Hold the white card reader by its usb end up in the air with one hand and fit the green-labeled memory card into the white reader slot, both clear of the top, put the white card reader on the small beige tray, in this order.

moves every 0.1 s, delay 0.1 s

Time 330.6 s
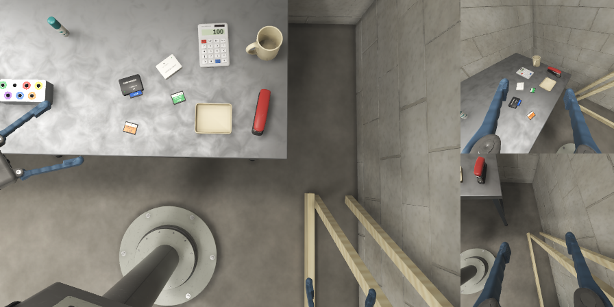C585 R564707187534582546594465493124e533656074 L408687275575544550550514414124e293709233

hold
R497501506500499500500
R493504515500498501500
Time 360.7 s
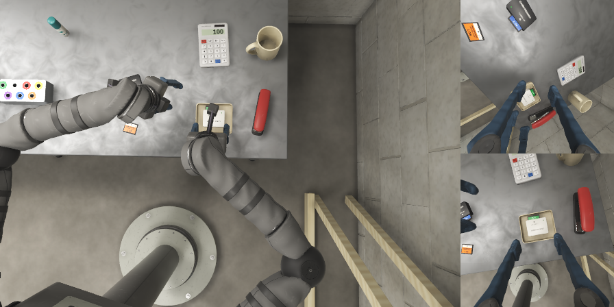C585 R484750287502593537600499497075e540696201 L456741310521593529548464580051e364693265

hold
R499500500499500500500
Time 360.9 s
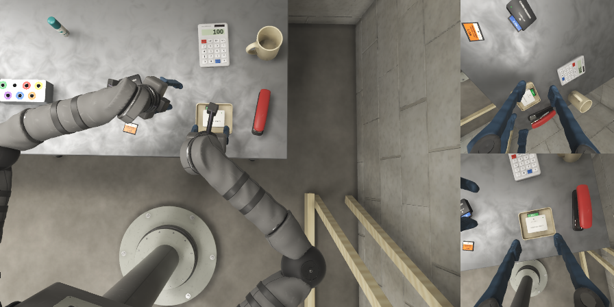C585 R484749286502594535600499497075e540694202 L456741310521593529548464580051e364693265

hold
hold
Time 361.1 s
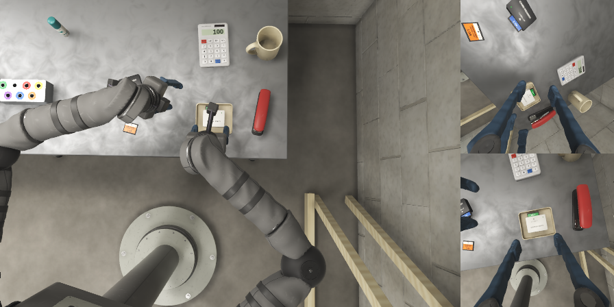C585 R484749286502594535600499497075e540694202 L456741310521593529548464580051e364693265

hold
hold
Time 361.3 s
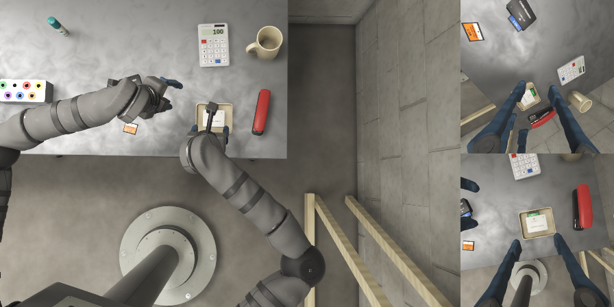C585 R484749286502594534600499497075e539694202 L456741310521593529548464580051e364693265

hold
hold
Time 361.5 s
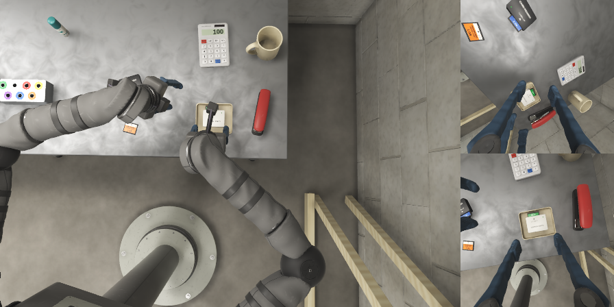C585 R484749286502594534600499497075e539694202 L456741310521593529548464580051e364693265

hold
hold
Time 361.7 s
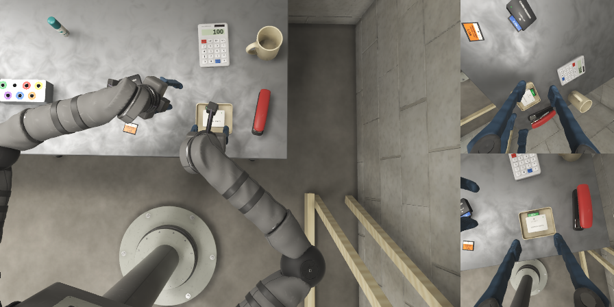C585 R484749286502594534600499497075e539694202 L456741310521593529548464580051e364693265

hold
hold
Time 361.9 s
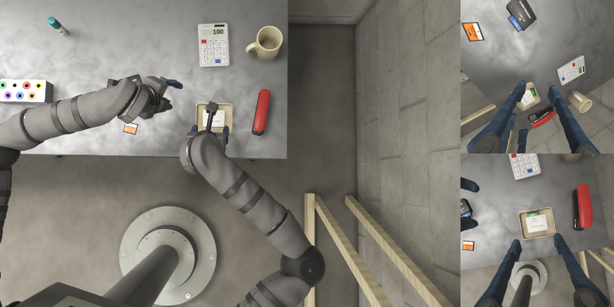C585 R484749286502594534600499497075e539694202 L456741310521593529548464580051e364693265

done
